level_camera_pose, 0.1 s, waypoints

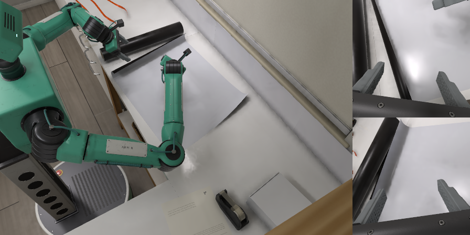R -27 1012 1030, -3 61 79, 83 45 -32, 87. L -242 945 1050, 50 83 26, 15 21 -97, 90. Camera 1134, -1 82 58, 100 1 0
R493753507497561579583545468087 L439736513550583526515521403090

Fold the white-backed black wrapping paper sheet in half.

R492756520505562578579545459079 L437742513545583534525525406081
